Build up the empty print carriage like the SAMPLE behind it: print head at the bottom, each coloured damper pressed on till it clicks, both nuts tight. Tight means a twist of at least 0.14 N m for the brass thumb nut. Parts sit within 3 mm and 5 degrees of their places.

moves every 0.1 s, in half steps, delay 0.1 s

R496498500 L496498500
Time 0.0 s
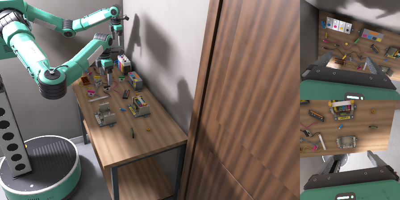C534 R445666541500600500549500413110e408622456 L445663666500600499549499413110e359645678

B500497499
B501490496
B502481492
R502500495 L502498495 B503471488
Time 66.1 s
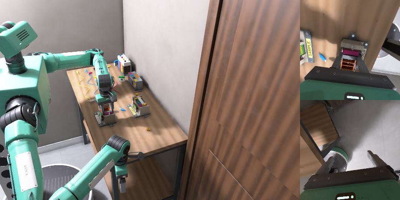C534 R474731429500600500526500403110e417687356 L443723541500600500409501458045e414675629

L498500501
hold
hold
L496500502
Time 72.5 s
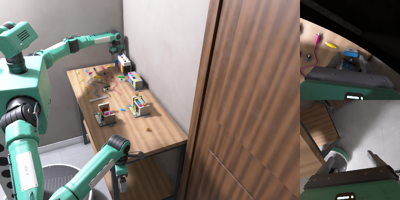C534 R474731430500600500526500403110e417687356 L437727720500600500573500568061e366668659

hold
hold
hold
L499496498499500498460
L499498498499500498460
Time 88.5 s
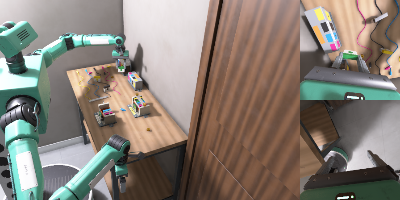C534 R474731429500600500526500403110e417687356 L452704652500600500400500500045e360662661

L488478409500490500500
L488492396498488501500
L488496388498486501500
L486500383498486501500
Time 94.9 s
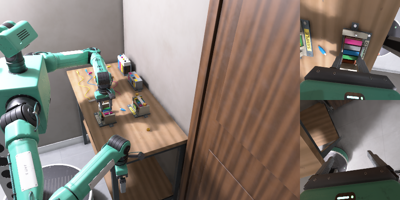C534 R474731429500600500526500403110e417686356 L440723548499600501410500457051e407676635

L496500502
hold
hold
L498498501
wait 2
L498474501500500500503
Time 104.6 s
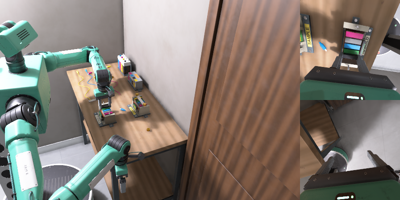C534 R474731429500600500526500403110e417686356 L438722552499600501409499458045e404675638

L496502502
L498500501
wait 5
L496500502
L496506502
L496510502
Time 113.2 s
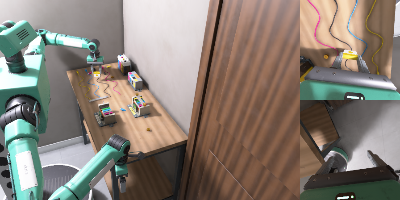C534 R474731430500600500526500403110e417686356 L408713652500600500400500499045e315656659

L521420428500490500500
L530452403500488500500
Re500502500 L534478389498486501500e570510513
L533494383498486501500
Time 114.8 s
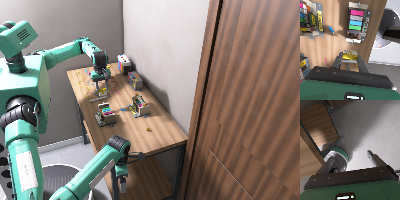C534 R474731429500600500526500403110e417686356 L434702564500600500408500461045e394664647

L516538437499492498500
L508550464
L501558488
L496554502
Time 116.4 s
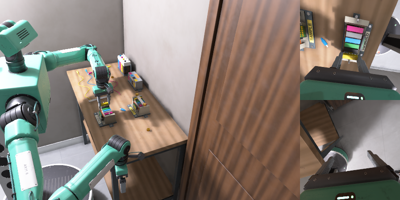C534 R474731429500600500526500403110e417686356 L436718555500600500410500457045e400673641

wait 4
L498500501
L500502500501500502500
L500504500
L498508501
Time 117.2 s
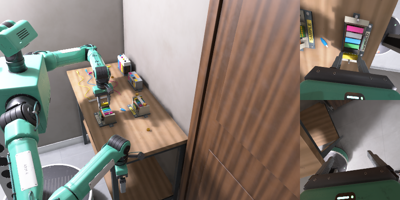C534 R474731429500600500526500403110e417686356 L436719555499600500410499457045e401673641

L498510501
L498510501
L498510501
L498510501
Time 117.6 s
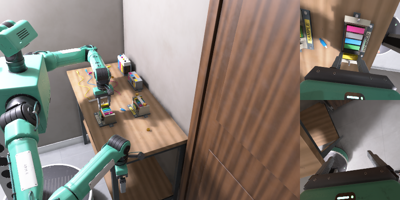C534 R474731429500600500526500403110e417686356 L436721555499600500410499457045e401674641

L498508501
L498504501
hold
hold
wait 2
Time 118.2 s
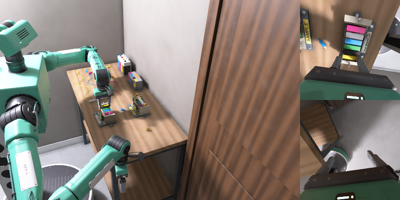C534 R474731429500600500526500403110e417686356 L436722555499600500410499457045e401675641

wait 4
L496504502
L496510502
L496514502
L498518501
L498522501
L498526501
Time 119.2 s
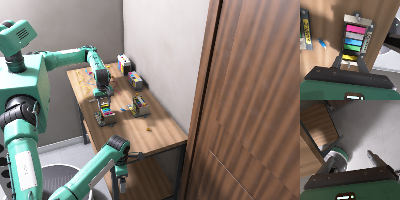C534 R474731429500600500526500403110e417686356 L436723555499600501409500457045e400675641

L499500503
hold
L498500501
hold
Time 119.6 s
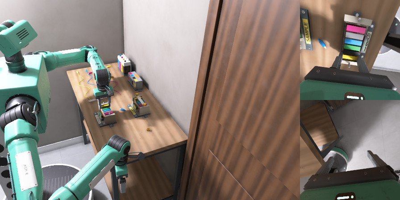C534 R474731429500600500526500403110e417686356 L436723555498600500409499458045e400675641

hold
hold
L498500501500500500513
hold
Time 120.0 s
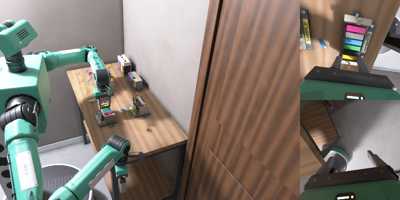C534 R474731429500600500526500403110e417686356 L436723555499600501409499458051e401675641

hold
hold
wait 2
L498472501499500498500
L497446504499504498500
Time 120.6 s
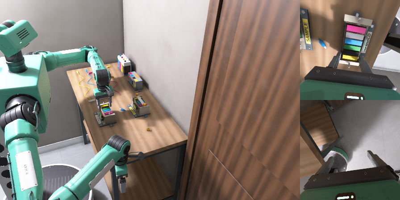C534 R474731429500600500526500403110e417686356 L436721555499600501409499457058e401675641

L489434522499526498500
L478442543500550500500
L470460563500570500500
L464480573500582500500
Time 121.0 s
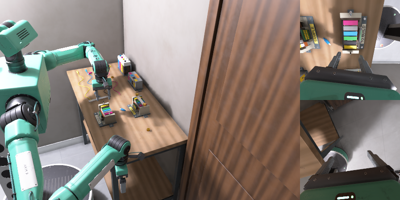C534 R474731429500600500526500403110e417686356 L433710563500600500401500488058e394668647

L462494581500590500500
L459500585500598500500
L459504585502600499500
L460510582503598501500
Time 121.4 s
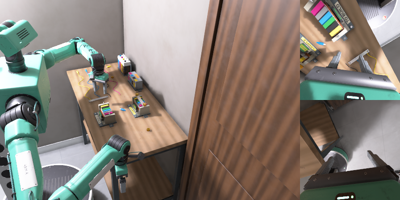C534 R474731429500600500526500403110e417686356 L425709580500600499415500552058e373667657

L464532573503586501500e407496525
L471554561502572499500e420502515
L479560538500544500500e447510508
L491550516500520500500e477510503
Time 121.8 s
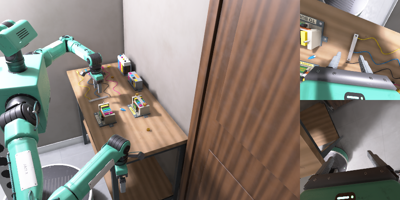C534 R474731429500600500526500403110e417686356 L420719593500600500450500587058e356667661

L497528504
hold
hold
L497498499
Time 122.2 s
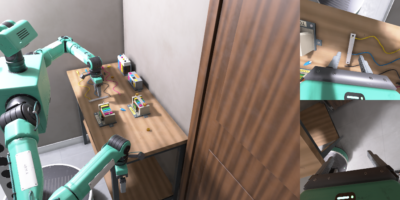C534 R474731429500600500526500403110e417686356 L419722593500600500453500588058e355667661

hold
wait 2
L499500498
hold
hold
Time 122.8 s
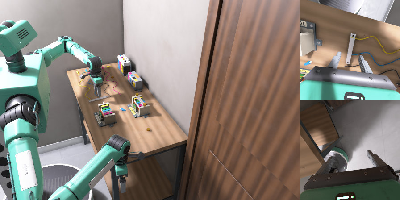C534 R474731429500600500526500403110e417686356 L420723593500600500452500588058e355668661

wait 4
Re504514503 L498514501500500500474e502516499
L498532501e500520500
L498544501
L498542501
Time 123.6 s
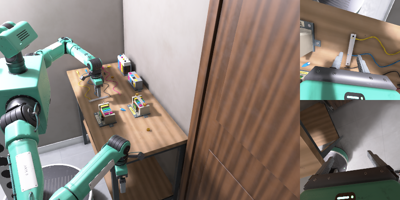C534 R474731429500600500526500403110e417688356 L420727593500600500452500588032e355671661

L496540500
L497532499
L497518499
hold
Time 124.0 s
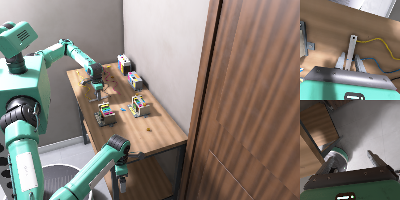C534 R474731429500600500526500403110e417687356 L419735593500600500452500588032e355673660

L498498501
hold
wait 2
L498498501502500499468
hold
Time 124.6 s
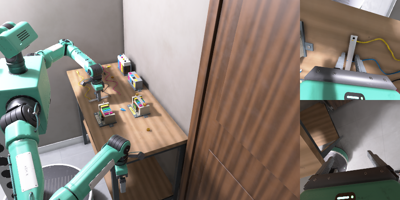C534 R474731429500600500526500403110e417687356 L419735593500600500452500588032e355673660

hold
hold
hold
hold
L499474498
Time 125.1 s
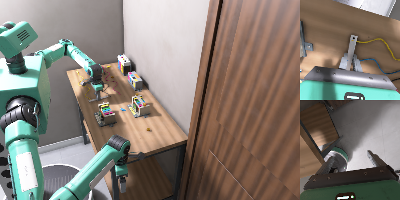C534 R474731429500600500526500403110e417687356 L419735593500600501452499588017e355673660

L499446498
L499414498
L502394495498494501500
L513392473498474501500
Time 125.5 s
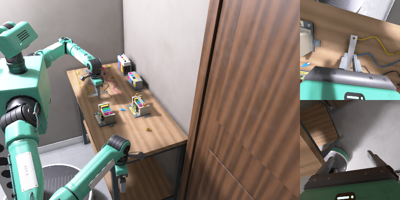C534 R474731429500600500526500403110e417687356 L420719593500600500451500587017e356668661

L524406447498450501500e581472486
L536438418500428500500
L543470402500412500500
L545490392498404501500
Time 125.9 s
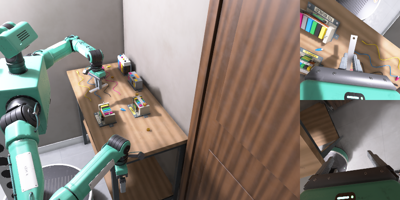C534 R474731429500600500526500403110e417688356 L426706578500600501417500556017e377665655

L544498395497404499500
L542500401499408498500
L540502409499414498500e599498434
L536512415497420499500e583504438
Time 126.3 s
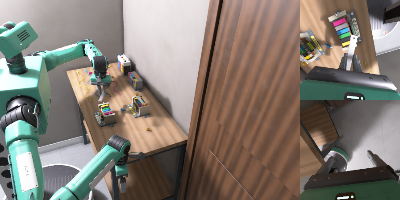C534 R474731429500600500526500403110e417687356 L435706557500600501400500494017e401666642

L533522426497430499500e566510445
L521532450498452501500
L508534477500476500500
L499524494499490498500
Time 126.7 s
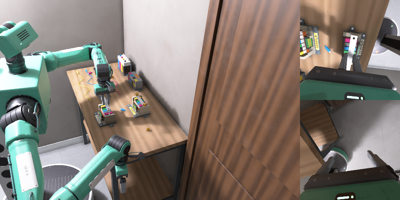C534 R474731429500600500526500403110e417687356 L441712546499600500409499459017e411668633

L497508499
hold
hold
hold
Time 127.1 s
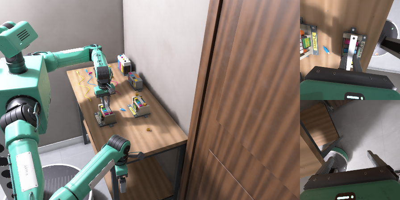C534 R474731429500600500526500403110e417687356 L441713545500600500409500458017e411669633

hold
L497498504
hold
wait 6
L497500504501500502500
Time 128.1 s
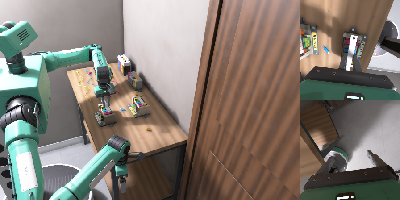C534 R474731429500600500526500403110e417687356 L441713546500600500409500458017e411669633

L497504504
L496508502
L498508501
L498508501
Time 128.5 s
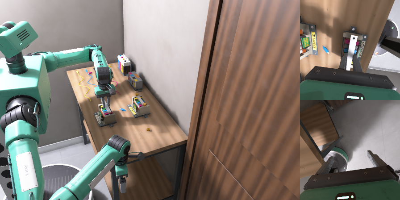C534 R474731429500600500526500403110e417687356 L440714546499600500409499458017e411670633

L498508501
L496508502
L496510502
L498510501
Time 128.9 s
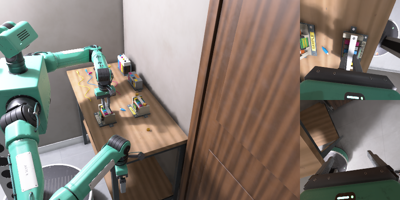C534 R474731429500600500526500403110e417687356 L440717546499600500409499458017e410671633

L498510501
L498510501
L496508502
hold
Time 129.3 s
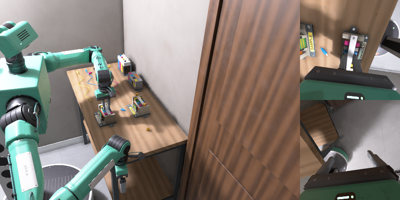C534 R474731429500600500526500403110e417687356 L440719546499600501409499458017e410672633

L498498501
hold
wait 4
L498498501500500500512
hold
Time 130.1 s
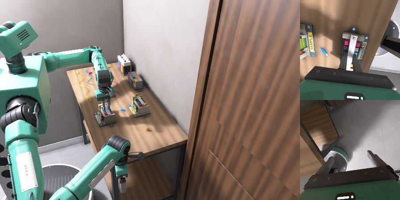C534 R474731429500600500526500403110e417687356 L441719546499600500409499458025e410672633

hold
hold
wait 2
L500474500499498498505
L510450497499494498500
